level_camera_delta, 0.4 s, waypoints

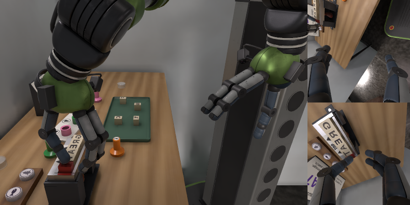R -127 256 299, 5 99 -16, 94 -10 -32, 28, tips 0 -22 144, 12 23 147, -12 23 147. L 161 213 357, -47 86 -20, 79 51 34, 126, tips 0 75 145, 12 -74 147, -12 -74 147. Base. Camera 370, 1 44 90, 100 -2 0

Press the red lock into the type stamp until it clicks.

R494492500499499497509t500491504i500500500m500500499 L499501497500500500500 B500500500
